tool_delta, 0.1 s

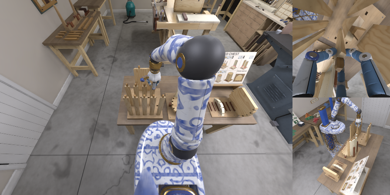R 52 570 457, -1 100 0, -1 0 100, 20, tips 0 -21 147, 12 7 147, -17 9 147. Base. Head 0 58. Camera 861, 0 85 53, 100 0 0

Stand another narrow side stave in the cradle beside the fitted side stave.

R500500500500500500494t500499500i496498500m505498500 B500500500
